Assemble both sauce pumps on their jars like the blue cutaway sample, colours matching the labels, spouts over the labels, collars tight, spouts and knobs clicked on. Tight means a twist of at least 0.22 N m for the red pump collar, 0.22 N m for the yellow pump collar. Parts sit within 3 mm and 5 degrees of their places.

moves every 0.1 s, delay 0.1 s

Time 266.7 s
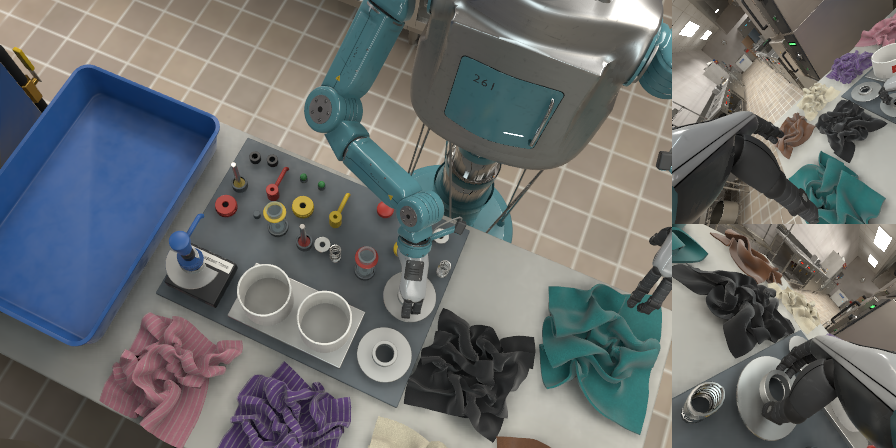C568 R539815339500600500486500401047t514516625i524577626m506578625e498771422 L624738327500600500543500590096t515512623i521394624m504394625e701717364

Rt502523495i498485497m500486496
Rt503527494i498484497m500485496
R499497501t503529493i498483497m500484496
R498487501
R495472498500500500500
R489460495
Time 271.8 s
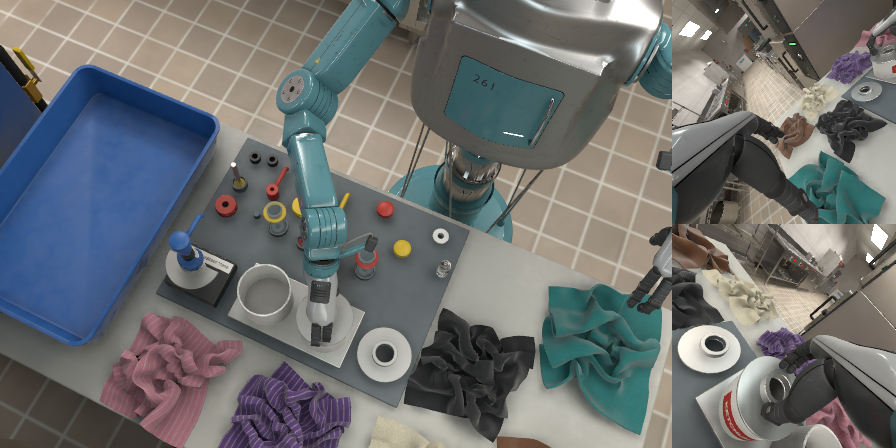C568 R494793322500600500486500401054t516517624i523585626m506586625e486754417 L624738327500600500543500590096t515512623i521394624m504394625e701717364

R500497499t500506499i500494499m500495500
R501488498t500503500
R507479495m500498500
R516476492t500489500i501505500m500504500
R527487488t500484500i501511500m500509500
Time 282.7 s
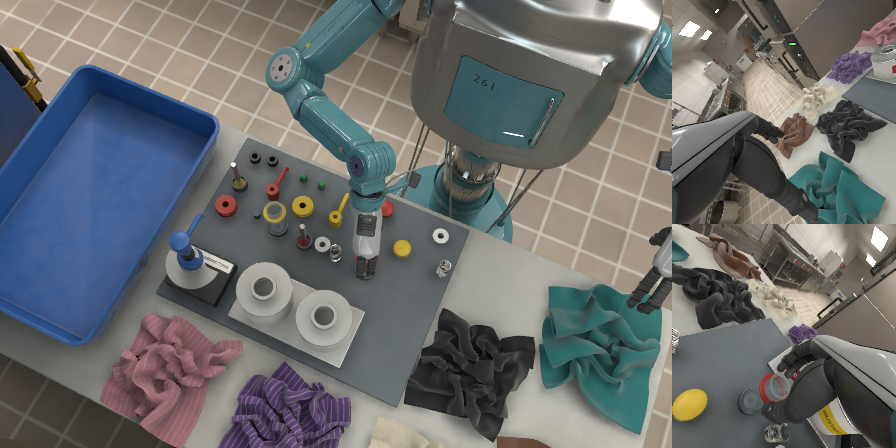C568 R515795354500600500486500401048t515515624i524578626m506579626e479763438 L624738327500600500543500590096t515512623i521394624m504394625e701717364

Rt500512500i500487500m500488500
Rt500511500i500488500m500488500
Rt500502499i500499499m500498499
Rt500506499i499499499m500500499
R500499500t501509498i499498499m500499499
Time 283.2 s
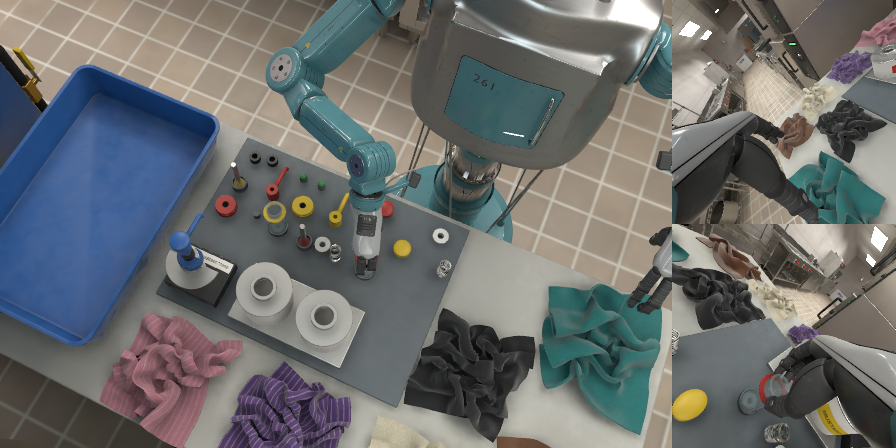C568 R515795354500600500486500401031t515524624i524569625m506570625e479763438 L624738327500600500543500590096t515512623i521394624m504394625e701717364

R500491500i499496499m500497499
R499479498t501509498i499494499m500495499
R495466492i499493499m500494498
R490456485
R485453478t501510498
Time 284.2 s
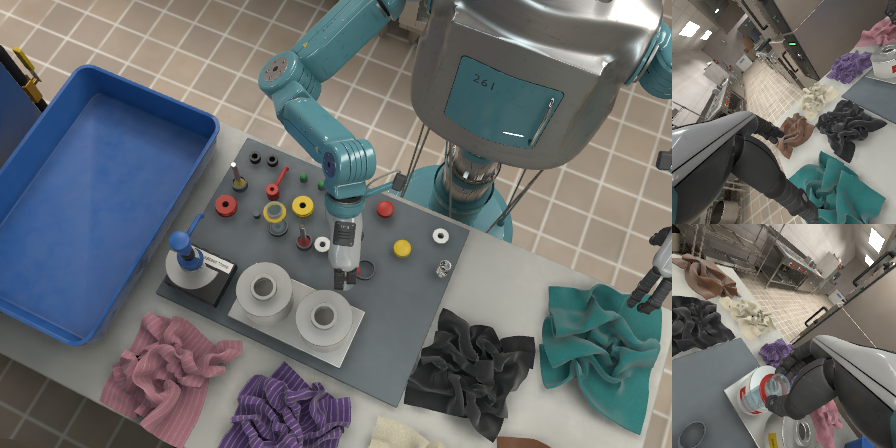C568 R502762334500600501486501401030t515524624i524568626m506569625e479744419 L624738327500600500543500590096t515512623i521394624m504394625e701717364

R476495465
R483499476
R491504487
R497507495
hold
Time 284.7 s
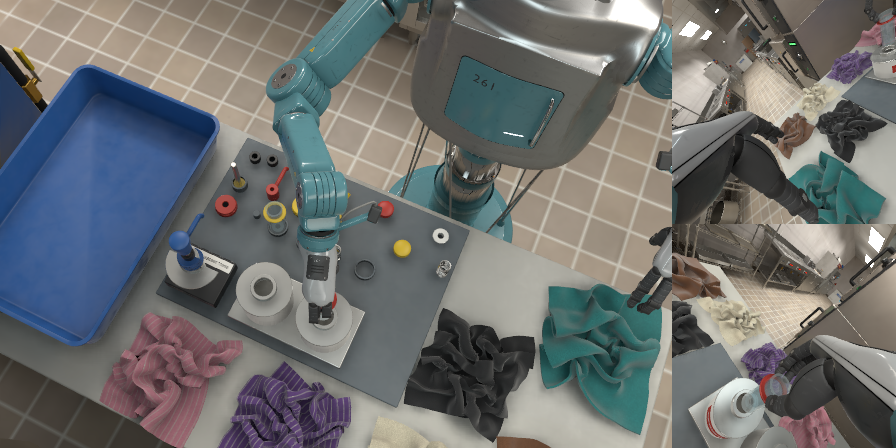C568 R494762323500600500486501401030t515524624i524568626m506569625e483740412 L624738327500600500543500590096t515512623i521394624m504394625e701717364

hold
hold
R499505500500499499500
R499509499500499498500
R499511499
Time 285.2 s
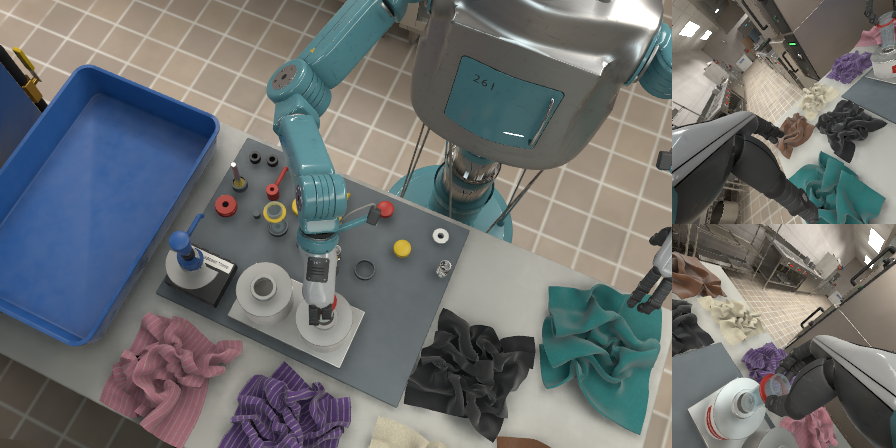C568 R494765322502600500487500401030t515524624i524568626m506569625e483742413 L624738327500600500543500590096t515512623i521394624m504394625e701717364

R500510499
R500510500
R500509500
R500506500
hold
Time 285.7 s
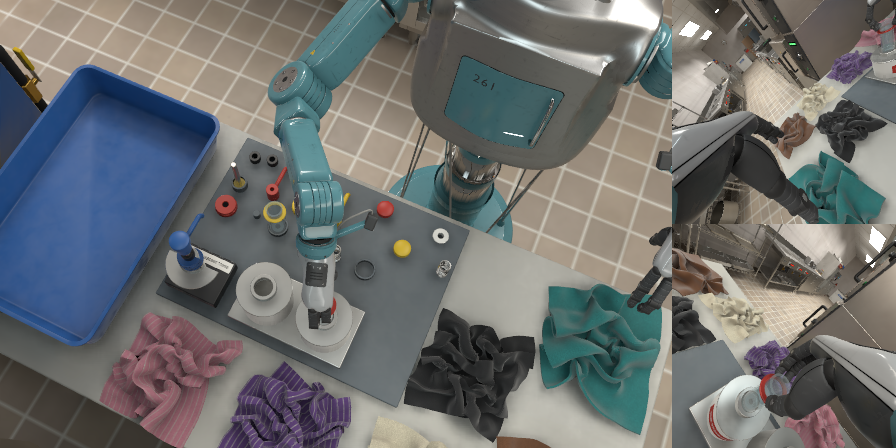C568 R494769322502600500487500401030t515524624i524568626m506569625e483744414 L624738327500600500543500590096t515512623i521394624m504394625e701717364

hold
hold
R500512500
R500525500
R500534500
R500535500
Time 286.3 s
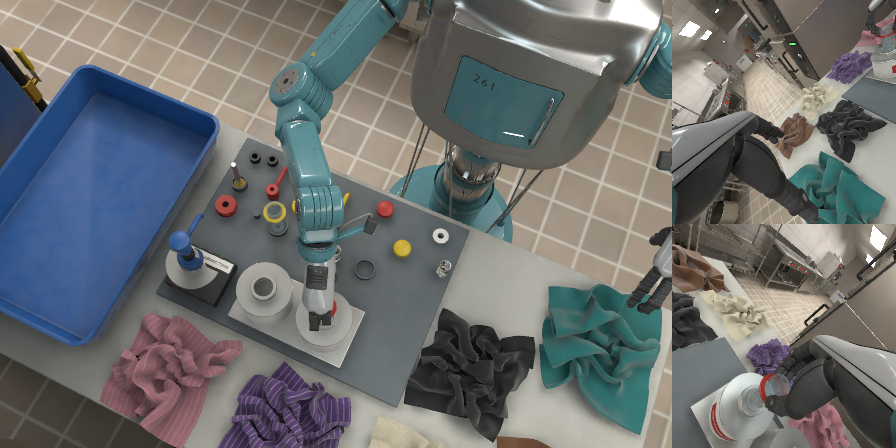C568 R494776322502600500487500401030t515524624i524568626m506569625e484748415 L624738327500600500543500590096t515512623i521394624m504394625e701717364

R500532500501500499500
R500524500
R500513500
hold
hold
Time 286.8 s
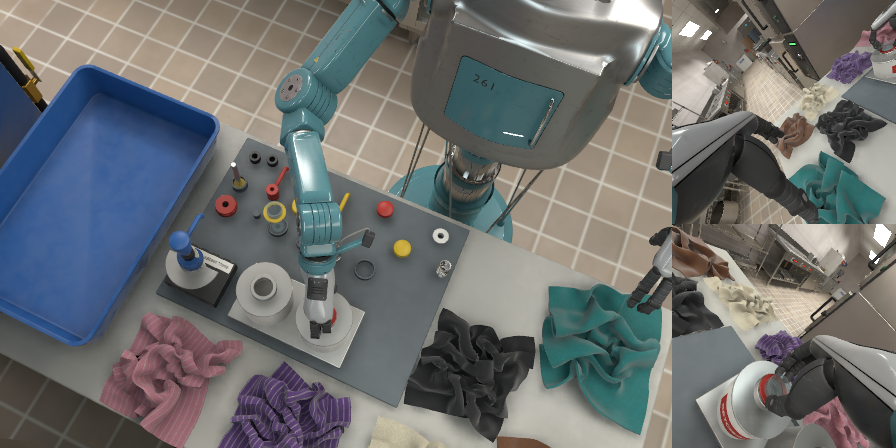C568 R494788322503600501487501401030t515524624i524568626m506569625e485752416 L624738327500600500543500590096t515512623i521394624m504394625e701717364

Rt500508498i500496499m500497499
Rt500503500i500499500m500499500
Rt500499500i500501500m500501500
Rt500499500i500501500m500501500
Rt500498500i500502500m500502500
Rt500498500i500503500m500503500
Rt500494500i500506500m500506500
Rt500492500i500508500m500507500
hold
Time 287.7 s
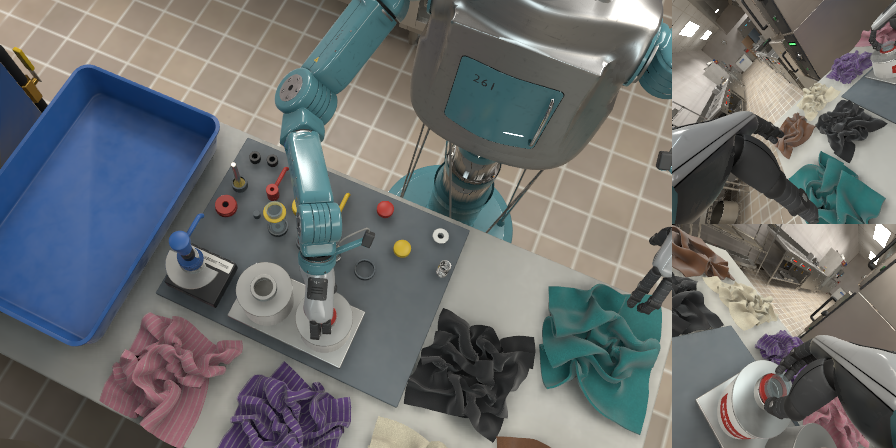C568 R494788322503600501487501401040t515519625i524574626m506575625e485752416 L624738327500600500543500590096t515512623i521394624m504394625e701717364

Rm500503500
hold
hold
R500499500
R500490501
R498480504
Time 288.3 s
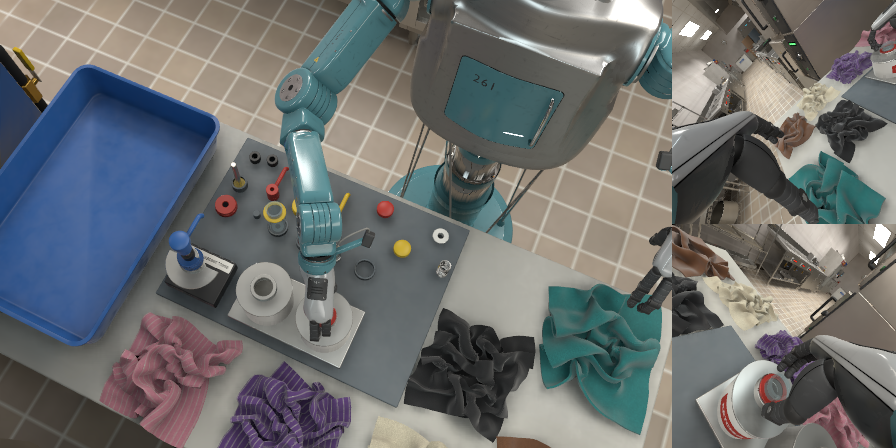C568 R494787322503600501487501401050t515514625i524579626m506579625e485752416 L624738327500600500543500590096t515512623i521394624m504394625e701717364

R492477516
R486481530e477496525
R480491542500500501500
R477500550
R476506553500500500500
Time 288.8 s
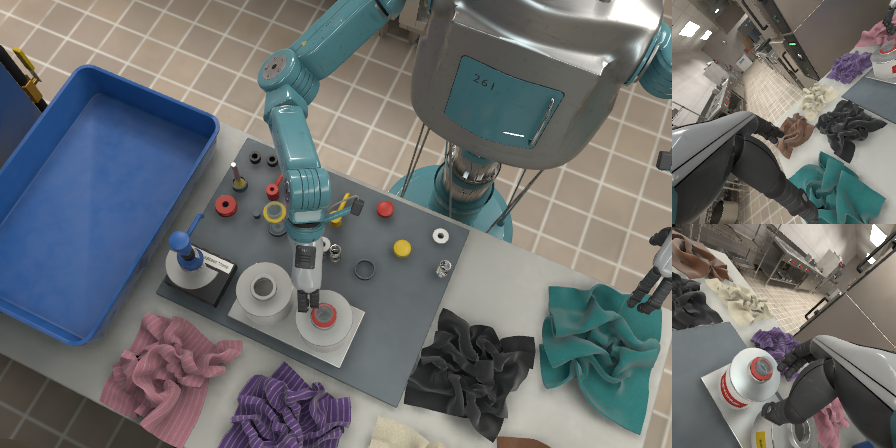C568 R486780339501600500487500401050t515514625i524579626m506579625e474751431 L624738327500600500543500590096t515512623i521394624m504394625e701717364

R476508553500501500500
R476509553
R476510553500500500500
R475510553500500501500
R477509550
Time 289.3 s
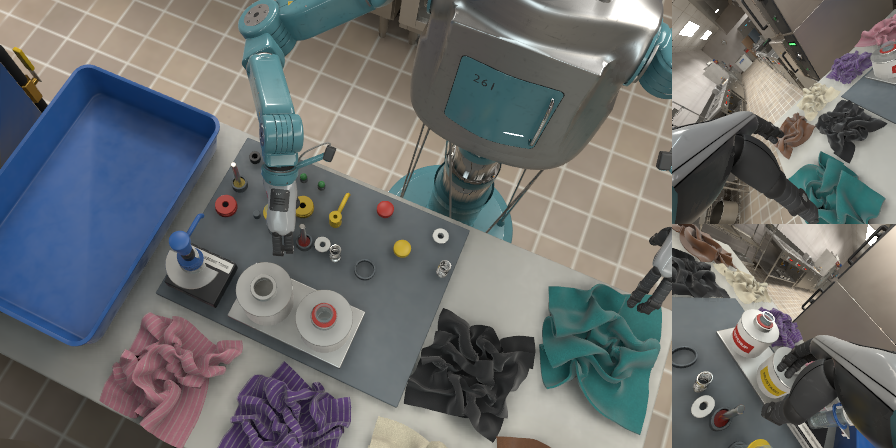C568 R474784367500600499486499401050t515514625i524579626m506579625e465748462 L624738327500600500543500590096t515512623i521394624m504394625e701717364

R482508539
R487508527
R493505514
hold
hold
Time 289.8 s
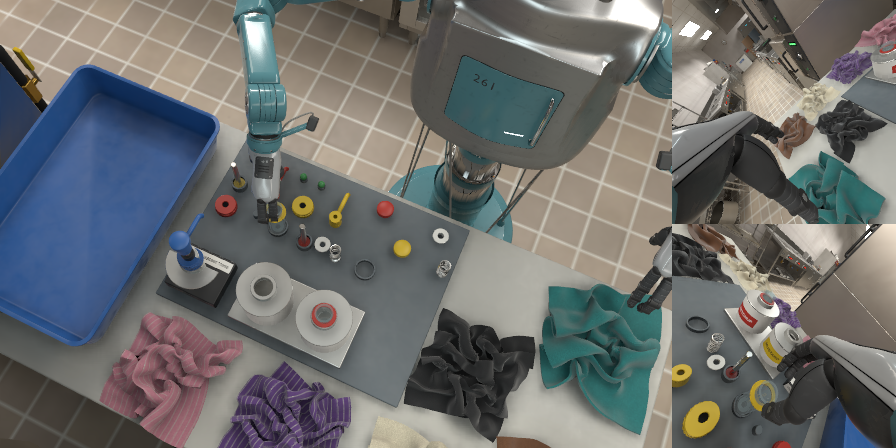C568 R468787379500600499486499401050t515514625i524579626m506579625e463741476 L624738327500600500543500590096t515512623i521394624m504394625e701717364

hold
R500509499
R499518499501500501500
R499521500
R500518500
R501511500
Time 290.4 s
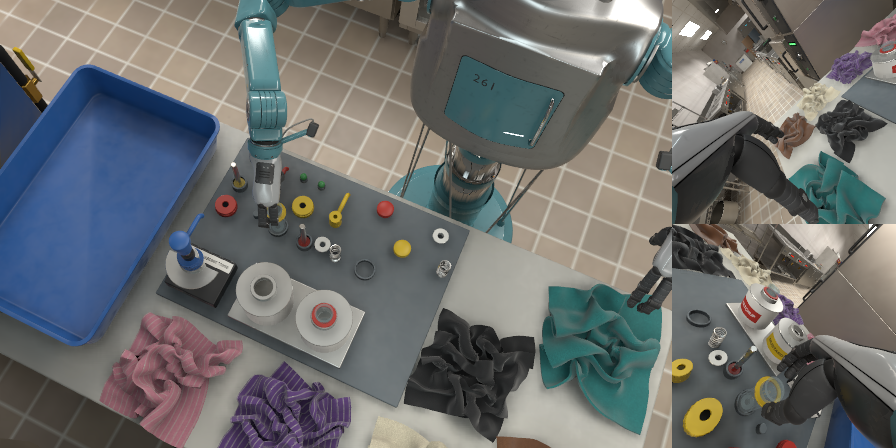C568 R468794379499600500486500401050t515514625i524579626m506579625e464744475 L624738327500600500543500590096t515512623i521394624m504394625e701717364

R500504500
hold
hold
Rt500504500i500497500m500497500
Rt500510500i500491500m500492500
Rt500513500i500487500m500488500
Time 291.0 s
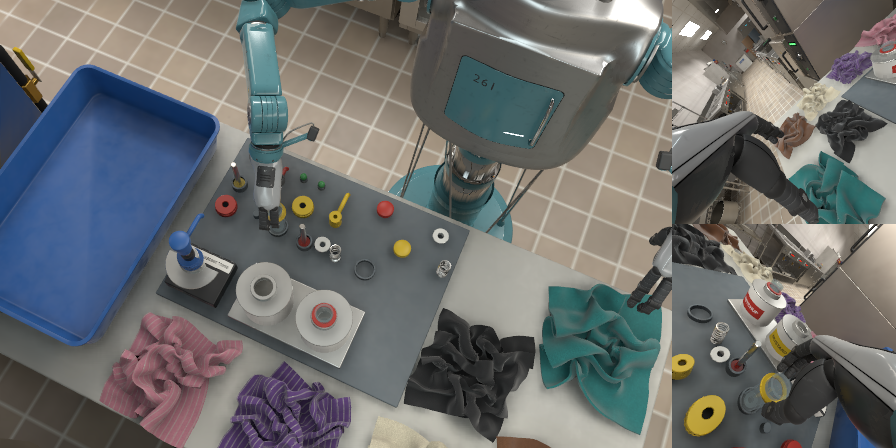C568 R468796379499600500486500401043t515518625i524576626m506576625e464745475 L624738327500600500543500590096t515512623i521394624m504394625e701717364

Rt500512500i500488500m500488500
Rt500503499i500497499m500498499
Rt501507498i499498499m500499499
R500499500t501511497i499497498m500498498
R500492499
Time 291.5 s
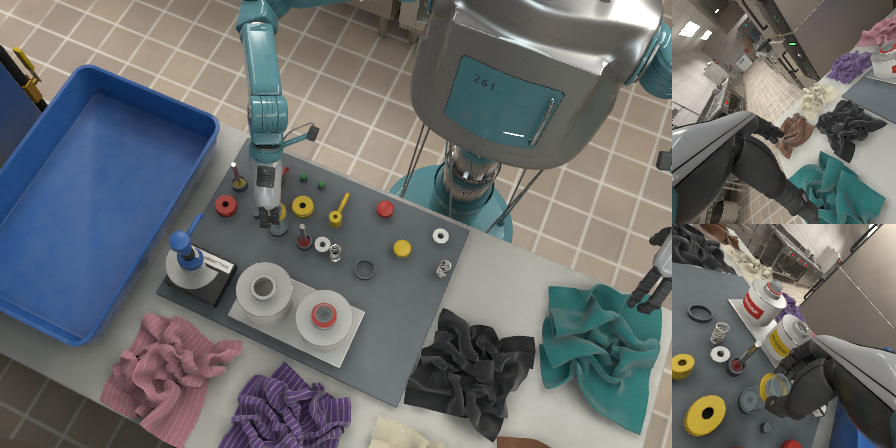C568 R468796379499600500486500401030t515525624i524569626m506570625e464744475 L624738327500600500543500590096t515512623i521394624m504394625e701717364

R500482498t501510498i499493499m500494499
R499471492
R499464485
R498461476m500495498
R498462469500500499500
